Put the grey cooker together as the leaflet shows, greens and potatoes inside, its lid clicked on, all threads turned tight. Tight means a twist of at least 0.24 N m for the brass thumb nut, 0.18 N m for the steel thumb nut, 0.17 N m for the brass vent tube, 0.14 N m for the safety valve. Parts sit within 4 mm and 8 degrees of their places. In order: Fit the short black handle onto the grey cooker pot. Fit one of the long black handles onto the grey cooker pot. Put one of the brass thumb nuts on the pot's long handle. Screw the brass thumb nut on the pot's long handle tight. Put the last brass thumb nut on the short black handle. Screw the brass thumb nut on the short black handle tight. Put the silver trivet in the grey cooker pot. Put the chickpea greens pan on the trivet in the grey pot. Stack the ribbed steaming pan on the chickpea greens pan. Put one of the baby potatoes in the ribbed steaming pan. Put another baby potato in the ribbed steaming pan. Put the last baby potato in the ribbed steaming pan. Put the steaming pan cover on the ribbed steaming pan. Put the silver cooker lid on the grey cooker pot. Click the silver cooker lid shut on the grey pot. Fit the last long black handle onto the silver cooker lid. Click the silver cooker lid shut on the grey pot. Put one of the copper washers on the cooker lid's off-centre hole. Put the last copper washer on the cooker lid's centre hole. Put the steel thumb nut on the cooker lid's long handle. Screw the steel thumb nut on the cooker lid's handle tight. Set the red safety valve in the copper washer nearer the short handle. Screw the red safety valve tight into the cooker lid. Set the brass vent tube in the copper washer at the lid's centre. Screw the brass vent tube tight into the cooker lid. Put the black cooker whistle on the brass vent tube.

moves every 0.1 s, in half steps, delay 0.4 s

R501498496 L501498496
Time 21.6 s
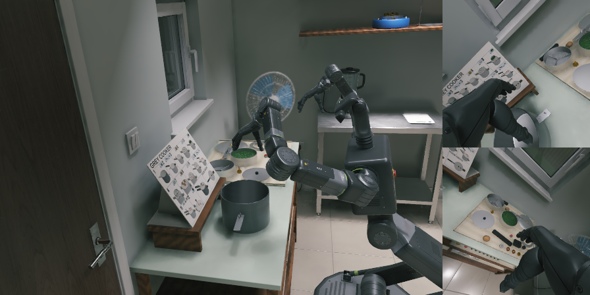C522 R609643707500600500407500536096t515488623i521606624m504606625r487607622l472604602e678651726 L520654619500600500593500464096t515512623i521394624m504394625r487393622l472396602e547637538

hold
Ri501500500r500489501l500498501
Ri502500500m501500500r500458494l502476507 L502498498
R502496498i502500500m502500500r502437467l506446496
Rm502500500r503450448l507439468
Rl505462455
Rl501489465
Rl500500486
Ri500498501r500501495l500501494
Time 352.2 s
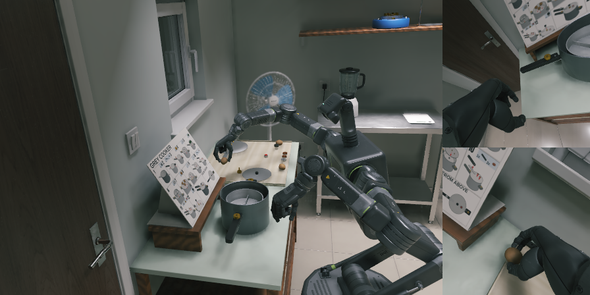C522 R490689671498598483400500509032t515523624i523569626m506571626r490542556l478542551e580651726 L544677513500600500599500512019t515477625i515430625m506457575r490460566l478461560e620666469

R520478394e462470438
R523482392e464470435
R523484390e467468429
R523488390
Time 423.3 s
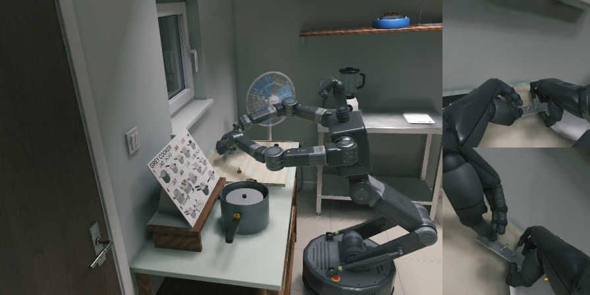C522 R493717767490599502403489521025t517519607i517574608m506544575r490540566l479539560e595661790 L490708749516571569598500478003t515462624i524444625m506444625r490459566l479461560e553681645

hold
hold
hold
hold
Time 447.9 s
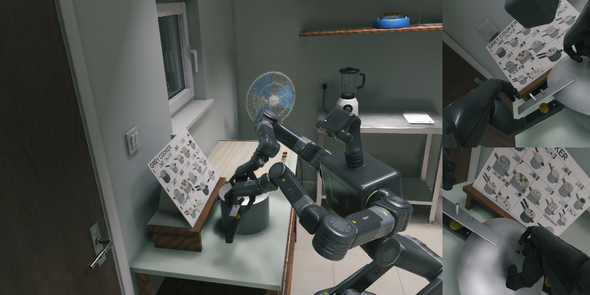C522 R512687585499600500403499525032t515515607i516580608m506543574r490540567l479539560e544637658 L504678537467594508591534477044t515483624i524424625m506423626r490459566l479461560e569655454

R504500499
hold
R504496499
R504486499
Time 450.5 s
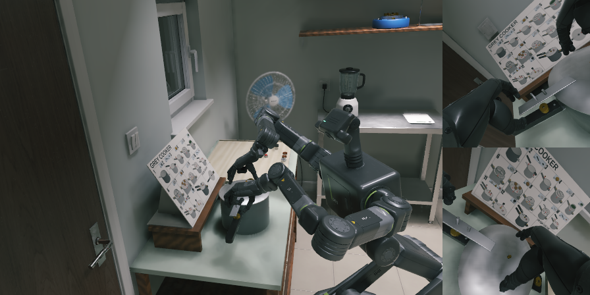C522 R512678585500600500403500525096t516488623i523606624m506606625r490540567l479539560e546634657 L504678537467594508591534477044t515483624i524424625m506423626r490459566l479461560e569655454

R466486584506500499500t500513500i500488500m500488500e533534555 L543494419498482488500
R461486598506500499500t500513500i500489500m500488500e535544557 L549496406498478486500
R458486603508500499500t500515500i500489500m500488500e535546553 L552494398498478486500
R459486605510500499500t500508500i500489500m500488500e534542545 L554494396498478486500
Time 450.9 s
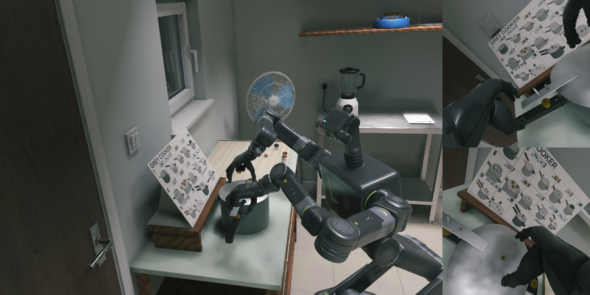C522 R510677590501600501403500524085t515499624i523599626m506600625r490540567l479539560e547635660 L507678533469595506593532481045t515483624i524424625m506423626r490459566l479461560e571655452

R457486605510500499500t500505500i500489500m500488500e531540539 L552496396500478484500
R457484605508500499500t500502500i500495500m500495500e530534532 L552494396500476484500
R457488605508500497500t500502500i500495500m500495500e525530526 L552496396500476484500
R457490605510498499500t500503500e521528521 L554496396500476484500
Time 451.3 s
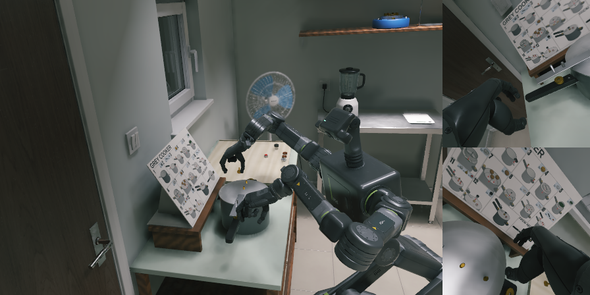C522 R501675611502600506403500524054t515515624i523584626m506584625r490540567l479539560e554643672 L517678513478597501597522495045t515483624i524424625m506423626r490459566l479461560e582654441

R457494605510498499500t501508499i500494499m500495499r500500499l500500499e520526519 L552496396500478484500
R457508605510500499500t500501500i500499500m500499500 L550496400502478486500
R460522604508500499500t500499500 L547496409502480486500
R461536598508500499500 L536496430501484490500
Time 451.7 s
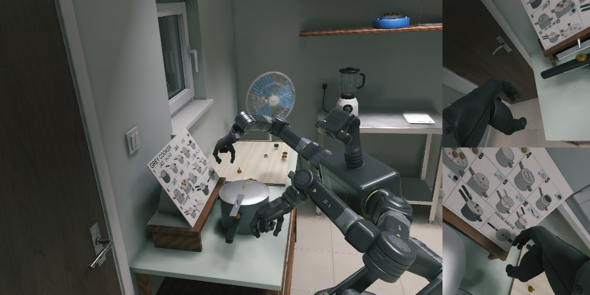C522 R492672633504599512403501523042t515518624i523575626m506575625r490540567l479539560e561651679 L528678492488599499599512512045t515483624i524424625m506423626r490459566l479461560e597655431

R461548596508500501500l500500501 L525496453501490494500
R461556594508500501500 L513498476501494496500
R463560592508498501500
R464560590508498499500
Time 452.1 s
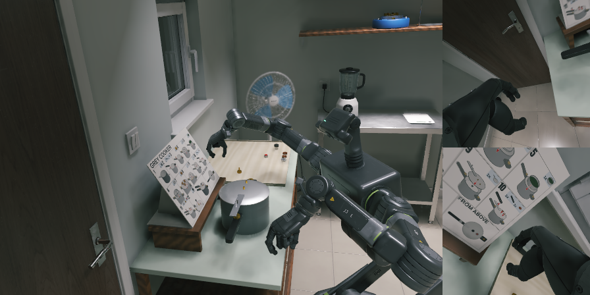C522 R483675655505598518403501523037t515521624i523573626m506573625r490540566l479539559e564657682 L538677472498600499596502526045t515483624i524424625m506423626r490459566l479461560e612658425

R464560588508500499500
R464560586508500501500e496504497
R464562588508500501500e493500495
R464560588506498501500e485496490
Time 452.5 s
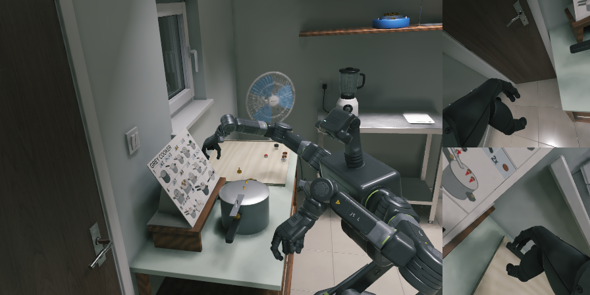C522 R475687675506597523402501522038t515520624i523573626m506573625r490540566l479539560e566662684 L540677468500600500595500530045t515483624i524424625m506423626r490459566l479461560e617659424

R464560588506498501500
R465556582508500501500
R468552574508500501500
R474538557
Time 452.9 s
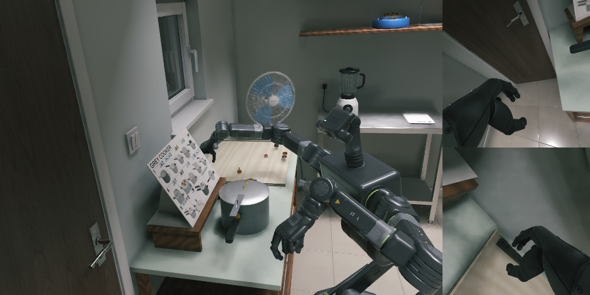C522 R467700694507596528403501522038t515520624i523573626m506573625r490540566l479539560e565664684 L540677468500600500595500530045t515483624i524424625m506423626r490459566l479461560e617658424

R481524538504500503500
R490510517
hold
hold
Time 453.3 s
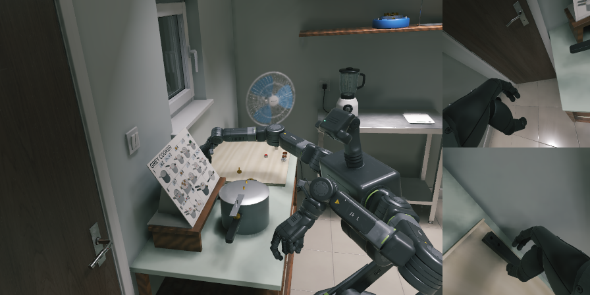C522 R460712711508594532402501522038t515520624i523573626m506573625r490540566l479539560e558663680 L540677468500600500595500530045t515483624i524424625m506423626r490459566l479461560e616659424

hold
hold
hold
hold
hold
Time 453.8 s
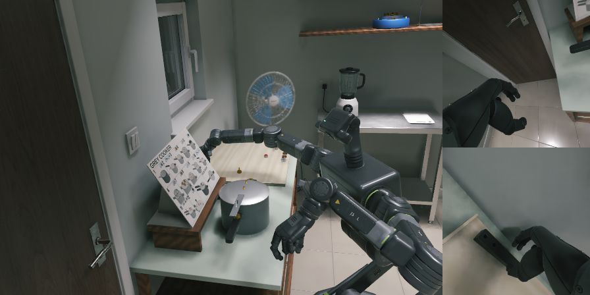C522 R458715715507594533402500522038t515520624i523573626m506573625r490540566l479539560e554664678 L540677468500600500595500530045t515483624i524424625m506423626r490459566l479461560e617659424

hold
R504498499
R506502499
R506506501
R506508501
R506508501
R504508499
R502508498
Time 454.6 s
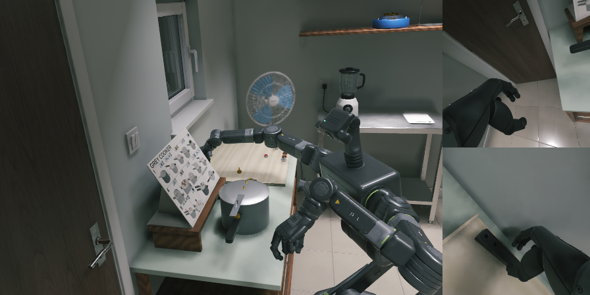C522 R458716715507594533402500522038t515520624i523573626m506573625r490540566l479539560e555664678 L540677468500600500595500530045t515483624i524424625m506423626r490459566l479461560e616659424

R502508498
R502506498
R502506498
R502508498
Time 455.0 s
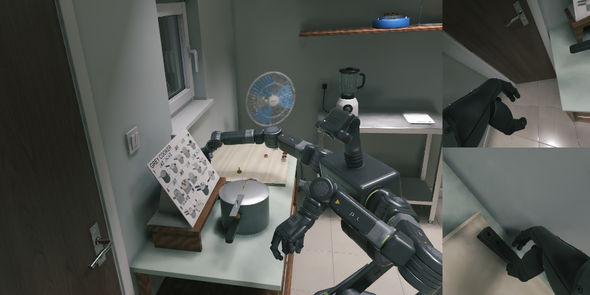C522 R459718715507594533402500522038t515520624i523573626m506573625r490540566l479539560e555665678 L540677468500600500595500530045t515483624i524424625m506423626r490459566l479461560e616659424

R502508498
R502506498
hold
Ri501501500
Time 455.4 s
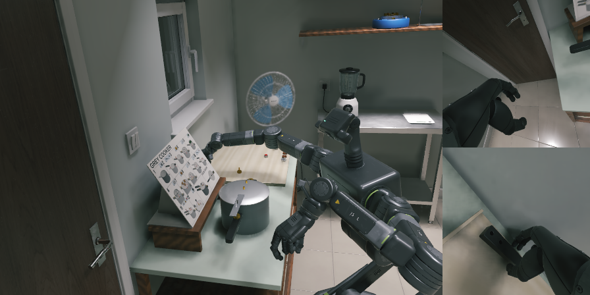C522 R459720715507594533402500522038t515520624i523573626m506573625r490540566l479539560e555666678 L540677468500600500595500530045t515483624i524424625m506423626r490459566l479461560e616659424

hold
Rt500505500i501495500m500494500
Rt500511500i501490500m500489500
Rt500503500i501499500m500498500l500500499
Rt501509498i500495499m500497498r500500498l500500498
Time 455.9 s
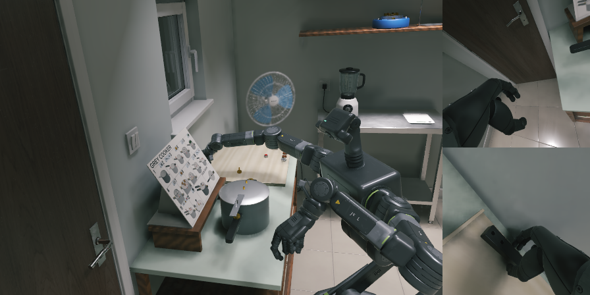C522 R459721715507594533402499522038t515520624i523573625m506573625r490540566l479539560e555666678 L540677468500600500595500530045t515483624i524424625m506423626r490459566l479461560e616659424

Rt501517495i499492498m500493496r500500497l501500497
Rt502520494i499489498m500490497
Rt501517495m500490497r500500497l501501497
R506502501i499489497m499489496r500500497
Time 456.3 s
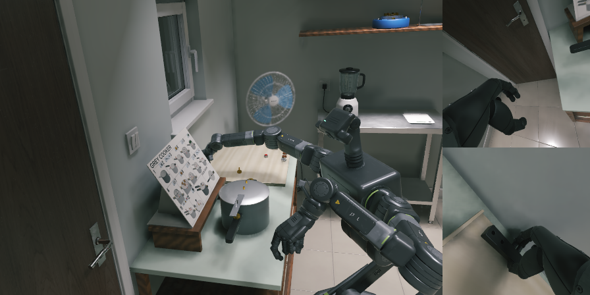C522 R459721715506594533402499522028t515526624i523569625m506568626r490540566l478539559e555666678 L540677468500600500595500530045t515483624i524424625m506423626r490459566l479461560e616659424

Rt500517495l500500498
Rr500500497l500500498
hold
R506498501m500490497r499501497l500501498
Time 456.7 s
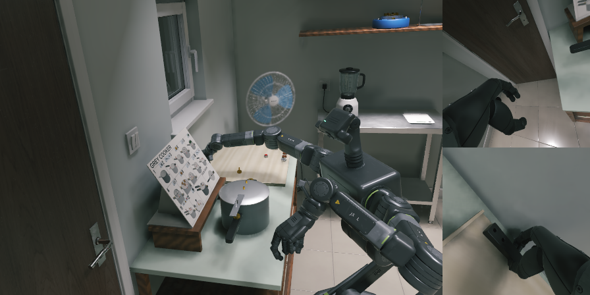C522 R458721715506594533402499522023t516529623i523568625m506567625r491540562l479540556e555666678 L540677468500600500595500530045t515483624i524424625m506423626r490459566l479461560e616659424

R506484501
R512468498500498498500
R537456483500488500500t500512497i500493499m500493498r500501499l500501498
R569454467500478500500
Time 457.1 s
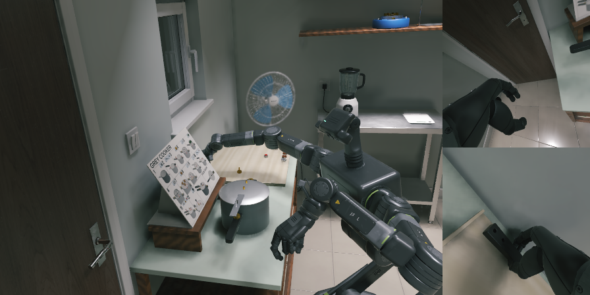C522 R459721715506594533402499522023t516529624i523567625m506566625r491540559l479540554e555666678 L540677468500600500595500530045t515483624i524424625m506423626r490459566l479461560e616659424

R592464458500470500500t500514496m500492497r500501499
R601478453500466500500t501517495i499492498r500502499
R605486452500464498500t501519494i499491497m500490496
R605486452498464498500
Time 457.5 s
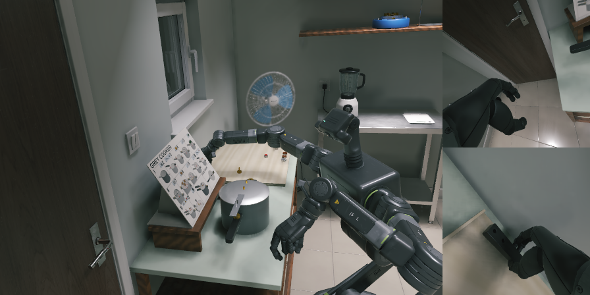C522 R463716713506594534401500517023t515528624i523567625m506566625r490541557l478541552e560666681 L540677468501600500595500530045t515483624i524424625m506423626r490459566l479461560e616659424

R605486452498464498500t501520494i499490497m500489496
R605486452498464498500
R603486453498466498500e584556493
R592488458498468500500
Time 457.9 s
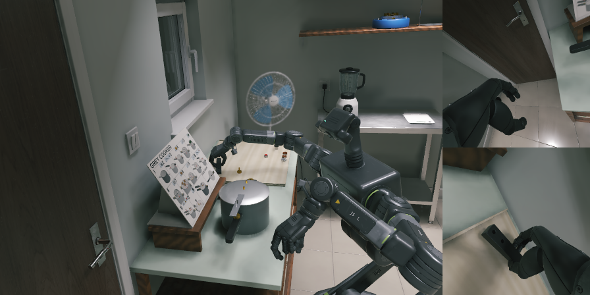C522 R484711704497594535400500493023t515528624i523566625m506566625r490543556l478542551e583677691 L540677468500600500595500530045t515483624i524424625m506423626r490459566l479461560e616659424

R571490467498474500500
R550492476500482498500
R526496487
hold
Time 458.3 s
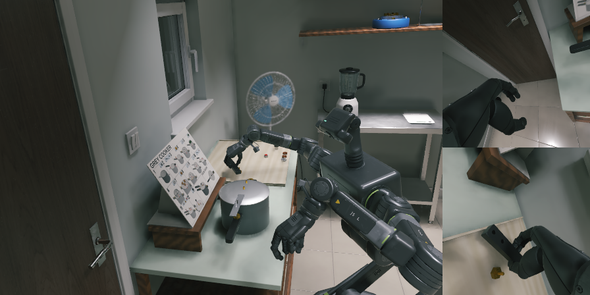C522 R504709695489594533405500469023t515528624i523566625m507566625r490543556l478542551e602688691 L541677468500600500595500530045t515483624i524424625m506423626r490459566l479461560e616659424

hold
hold
R500496498
hold
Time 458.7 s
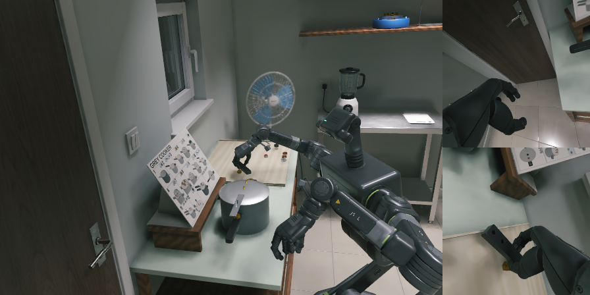C522 R513708691486594532409500459023t515528624i523566625m507566625r490543556l478542551e610693689 L541677468500600500595500530045t515483624i524424625m506423626r490459566l479461560e616659424

R500496498
hold
R500496498
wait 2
R500498498t502521494m499489496
R500494498e502490502 L502496498
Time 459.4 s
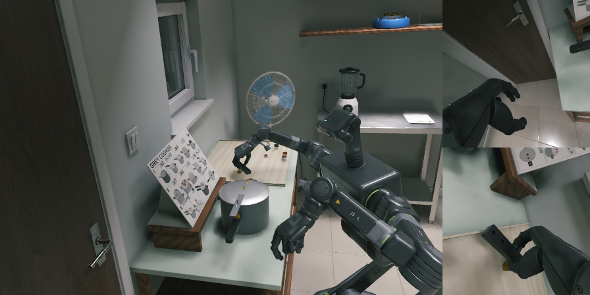C522 R512708691486594531409500459023t515528624i523566625m507566625r490543556l478542551e610693690 L541677468500600500595500530045t515483624i524424625m506423626r490459566l479461560e616659424

R502484498e513462506 L502486498e498494500
R502472498500500502500e523432511 L504472499500500502500e497488504
R502462498e524410513 L504462499e497480506
R504454499e520402513 L504454499e499470506
R502442498e515402512 L502444498e497464508
R502444498e511412510 L502446498e495466509
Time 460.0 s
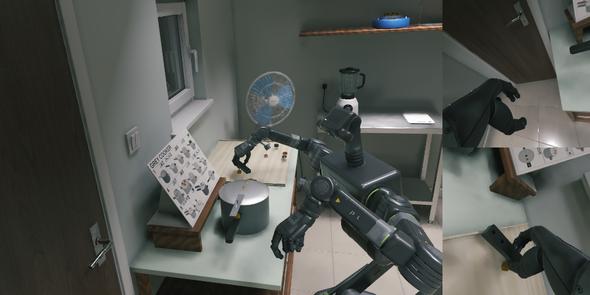C522 R512706691486594531409500459023t515528624i523566625m507566625r490543556l478542551e611690690 L541675468500600500595500530045t515483624i524424625m506423626r490459566l479461560e616658424

R500446498e507420509 L500448498e497464508
R498450498e507426507 L498452498e503460508
R500452498e505426507 L498454498e503458506
R500454498e505432505 L500458498e503462506
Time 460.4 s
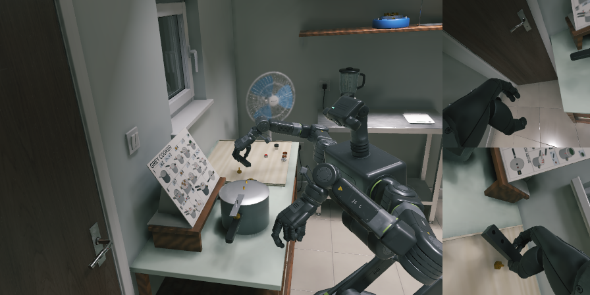C522 R513696691485594531409499459023t515528624i523566625m507566625r490543556l478542551e615671693 L541665468499600500595501530045t515483624i524424625m506423626r490459566l479461560e616652425

R500462498e503444505 L500464498e503468505
R498460498e503446505 L498462498e501468506
R498454498e503438505 L498458498e501464506
R500452498e501434504 L498456498e501462506
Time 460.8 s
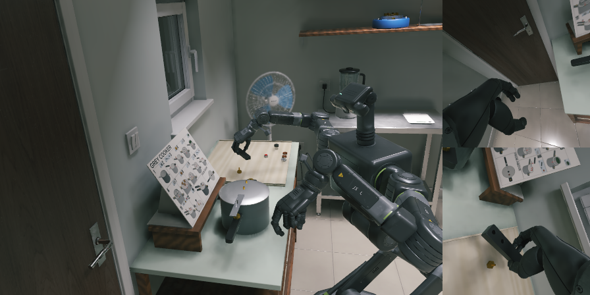C522 R513686691485594531409499459023t515528624i523566625m507566625r490543556l478542551e616655694 L541654468500600500595500530045t515483624i524424625m506423626r490459566l479461560e616644427

R500454498e501436504 L501456496e501462506
R498450498e502434502 L498452498e499460508
R498454498e500434502 L498456498e499462506
R500456498e500440502 L498460498e497466506
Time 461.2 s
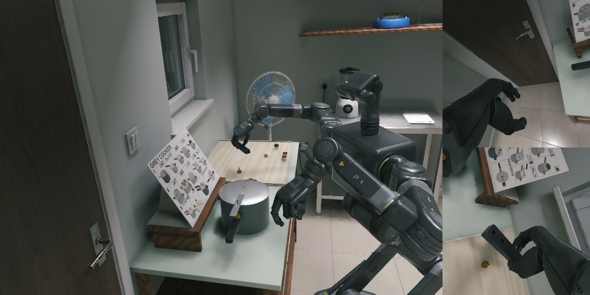C522 R513678691485594531409499459023t515528624i523566625m507566625r490543556l478542551e617643695 L541646468500600500595500530045t515483624i524424625m506423626r490459566l479461560e616637428

R500456498e500440502 L499460496e497466506
R498452498e500434502 L499456496e495466505
R499456496e498430500 L498458498e495466505
R501464496e498438500 L498468498500500498500e495474505
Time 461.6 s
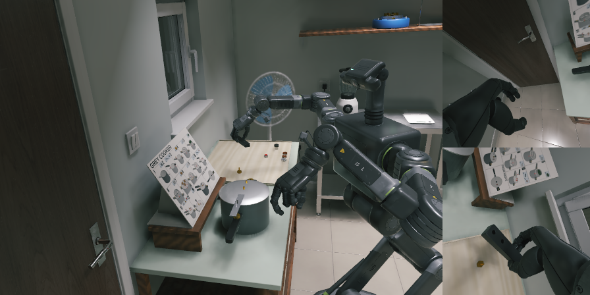C522 R513669691486594531409499459023t515528624i523566625m507566625r490543556l478542551e617629696 L541637468500600500595500530045t515483624i524424625m506423626r490459566l479461560e616629430

R501476496500500498500e498446500 L498480498e495484503
Re498462498 Le495498505
L501498496
R500496498
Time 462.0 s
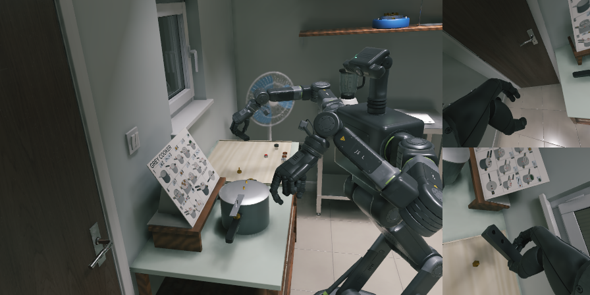C522 R512660691486594531409500459023t515528624i523566625m507566625r490543556l478542551e617616696 L541629468500600500595500530045t515483624i524424625m506423626r490459566l479461560e615622431

hold
hold
Rt503521493m499489496
B500502500
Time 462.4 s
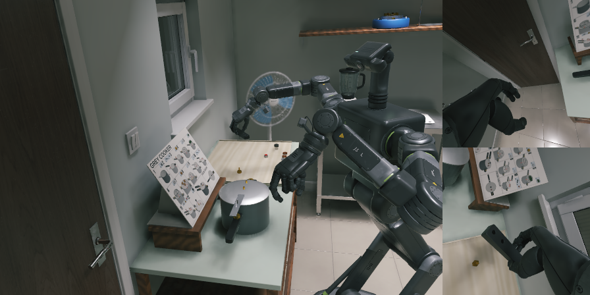C522 R512659691486594531409500459023t515528624i523566625m507566625r490543556l478542551e617608696 L541627468501600500595499530045t515483624i524424625m506423626r490459566l479461560e614621432

B502510501
B506522501
B509534502
B511545503
